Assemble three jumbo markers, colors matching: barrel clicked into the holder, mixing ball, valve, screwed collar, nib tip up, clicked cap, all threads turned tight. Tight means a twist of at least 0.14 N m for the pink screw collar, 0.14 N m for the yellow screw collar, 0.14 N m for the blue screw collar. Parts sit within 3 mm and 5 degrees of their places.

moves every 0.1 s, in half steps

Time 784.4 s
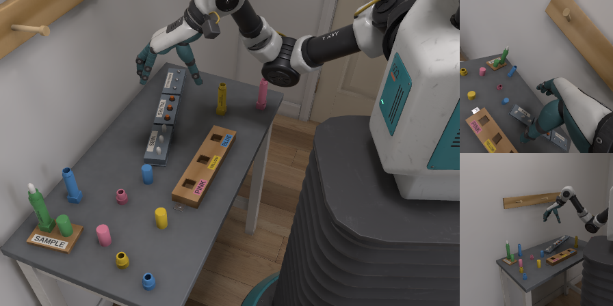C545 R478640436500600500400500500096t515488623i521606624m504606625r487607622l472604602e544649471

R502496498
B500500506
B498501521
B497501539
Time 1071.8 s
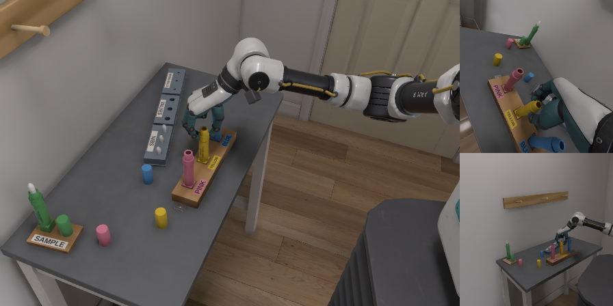C545 R496681440500600500402499480023t515529625i524566626m507566626r490540566l479539559e598646435

Rt501509498i500496499m499494498r500500499l500500499
Rt502518494i499492497m499489496r500500497l500500497
Rt503524491i498489496m499487495l501500497
Rt502522492r500500497
Ri498488497r500500497l501501498
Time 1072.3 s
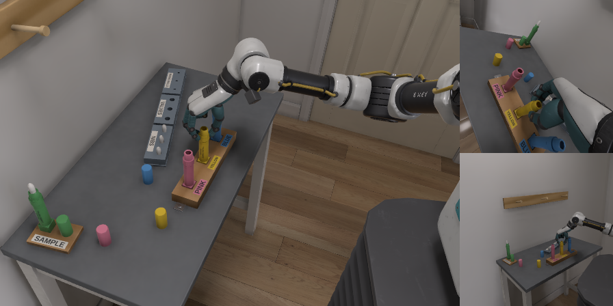C545 R496682440500600500402500480018t515531624i524565625m506564625r490540563l479539556e598646435

R500496498500518500500l501501498
R502496498500546498500r500500497l500500498
R502498496500576498500i498488496r500500497l500500498
R502498496502594500500
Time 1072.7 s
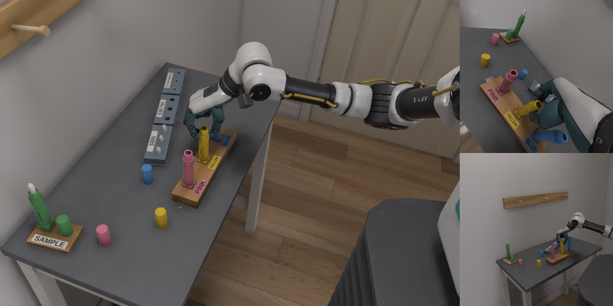C545 R496682440500600499400500507018t514531624i524565625m506563625r491540560l479540554e598651431

R500498496502606500500t504525491i498487495m500487495r500501497l500501498
R500498498502610500500t505528489i498485495m500486494
R500498498500610500500t508531487i498485495m499484493
R500498496502610498500t510530487m499484493r499501499l500501499
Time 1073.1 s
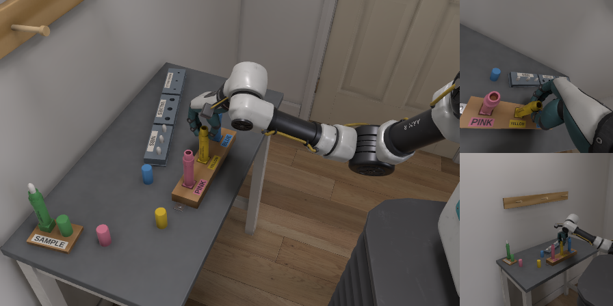C545 R496682440499600499431500572016t508532623i524563625m506563625r491541557l479541552e587665409

R500498496502600498500t513528488i497487495m499485493
R500496496502584498500t515526490i497489496m500486494r499501499
R502496498500554498500t517523492i497490497m499487495r500502499
R500496496500526498500t516519493m500492497
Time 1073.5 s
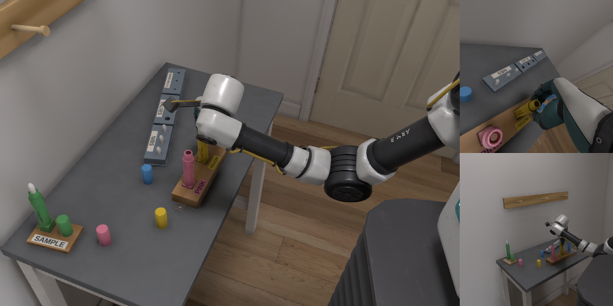C545 R496682440499600500481500598012t508535622i524565625m506559623r490542556l478542551e573666396

Rt515516495i497490497m500495498
Rt511510497i498490497m501506503
R496498496500500500500t509504499i498492497m500505502
Rt508501500i499493498m500504502
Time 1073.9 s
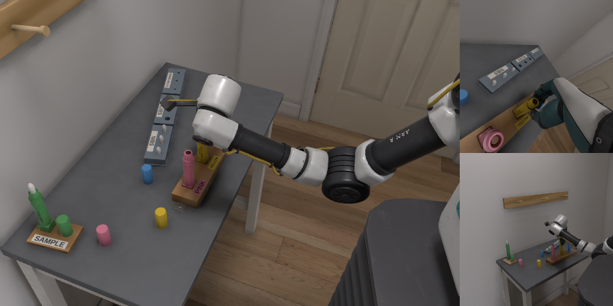C545 R497682440500600500485500599011t513536623i523567625m506557623r490543556l478542551e572665395

Rt507501500i499494498m500502500
Rt505502500m500501500
Rt501502500i500499500m500499500
Rt499501499i500502500m500501500
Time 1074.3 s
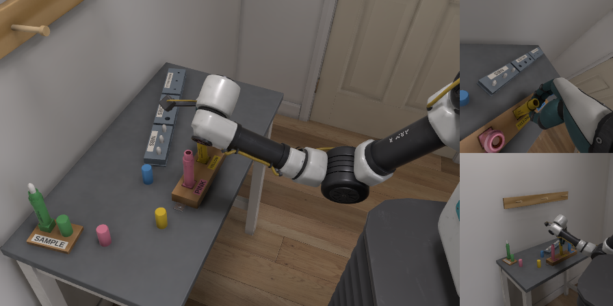C545 R496682440500600500485500599015t513532624i523567625m506558623r490543556l478542551e571665395

Rt499499499i500504500m500503500
R500496498t500495499i500506500m500507500
Rt502489500i500509500m500511501r500499502l500500503
Rt503489501i500504500m500511501r500498506l500499503
